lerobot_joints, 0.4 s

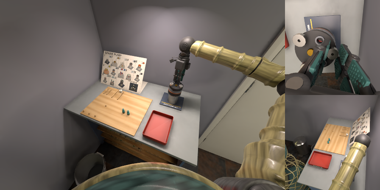R joints 102 66 86 104 -84 -96 4, 706 -415 1077, -1 0 -100, 56 -83 0, 22. Torso joints 667. Base. Head -13 43. Camera 132 -20 1521, 71 -16 -68, -23 -97 0
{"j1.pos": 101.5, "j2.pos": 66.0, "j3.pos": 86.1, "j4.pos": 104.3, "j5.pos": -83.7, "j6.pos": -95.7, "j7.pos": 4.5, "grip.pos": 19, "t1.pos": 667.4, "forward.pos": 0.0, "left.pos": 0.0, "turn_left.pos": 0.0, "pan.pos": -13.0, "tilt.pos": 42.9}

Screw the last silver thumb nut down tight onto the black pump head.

{"j1.pos": 102.4, "j2.pos": 65.9, "j3.pos": 85.0, "j4.pos": 104.3, "j5.pos": -83.5, "j6.pos": -95.5, "j7.pos": 33.6, "grip.pos": 12, "t1.pos": 667.8, "forward.pos": 0.0, "left.pos": 0.0, "turn_left.pos": 0.0, "pan.pos": -13.0, "tilt.pos": 42.9}
